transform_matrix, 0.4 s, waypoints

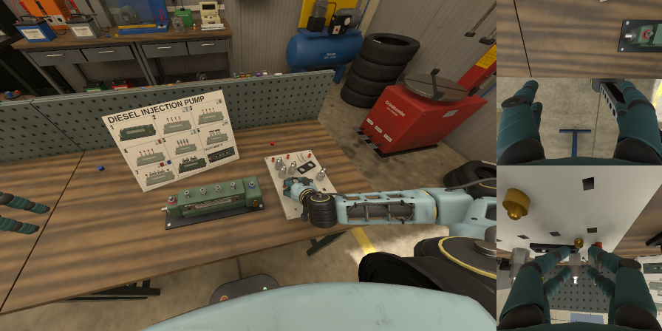R 415 -265 52, 74 -14 -66, 18 98 0, 24, tips 19 -20 131, 19 20 131, -19 20 131, -19 -20 131. L 315 397 306, 0 0 -100, 0 -100 0, 112, tips 19 66 131, 19 -66 131, -19 -66 131, -19 66 131. Base. Head -13 52. Camera 126 -16 594, 61 -14 -78, -22 -98 0
right matrix: -0.647 0.181 0.740 0.415 0.118 0.984 -0.137 -0.265 -0.753 -0.001 -0.658 0.052; gripper: 0.024; thumb: 0.019 -0.020 0.131; index: 0.019 0.020 0.131; middle: -0.019 0.020 0.131; ring: -0.019 -0.020 0.131
left matrix: 1.000 0.000 -0.002 0.315 0.000 -1.000 0.001 0.397 -0.002 -0.001 -1.000 0.306; gripper: 0.112; thumb: 0.019 0.066 0.131; index: 0.019 -0.066 0.131; middle: -0.019 -0.066 0.131; ring: -0.019 0.066 0.131
base: 0.000 0.000 0.000
head: -0.221 0.900

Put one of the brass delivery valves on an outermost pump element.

right matrix: -0.645 0.175 0.744 0.415 0.115 0.985 -0.132 -0.264 -0.755 0.000 -0.655 0.039; gripper: 0.009; thumb: 0.019 -0.012 0.131; index: 0.019 0.012 0.131; middle: -0.019 0.011 0.131; ring: -0.019 -0.012 0.131
left matrix: 1.000 0.000 -0.003 0.316 0.000 -1.000 0.000 0.398 -0.003 0.000 -1.000 0.306
